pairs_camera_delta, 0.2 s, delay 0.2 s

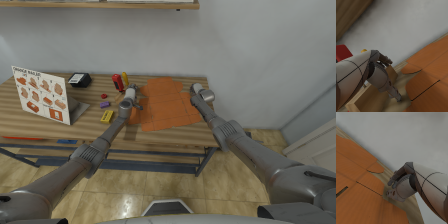R 190 -149 1016, -8 23 97, -16 -96 21, 12, tips 17 38 134, 25 67 136, 6 66 135, -11 68 131. L -235 -122 957, -1 2 100, 2 100 -2, 99, tips 10 2 135, 25 -112 135, 6 -113 135, -11 -113 131. Base. Head -3 50. Camera 1504, 0 -64 -77

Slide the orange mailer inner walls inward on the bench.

R: position x=+9 y=+39 z=-32 rotation rx=-0.1 ry=+0.3 rz=+0.4 grip=+10 thumb thumb_x=-2 thumb_y=-10 thumb_z=+2 index index_x=+0 index_y=+0 index_z=+0 middle middle_x=+0 middle_y=+0 middle_z=+0 ring ring_x=+0 ring_y=+0 ring_z=+0 | L: position x=+7 y=+28 z=-23 rotation rx=+1.4 ry=+0.7 rz=+1.7 grip=+5 thumb thumb_x=-2 thumb_y=+16 thumb_z=-6 index index_x=+0 index_y=+0 index_z=+0 middle middle_x=+0 middle_y=+0 middle_z=+0 | base forward=+0 left=+0 turn_left=+0.0 | head pan=-0.1 tilt=+0.0
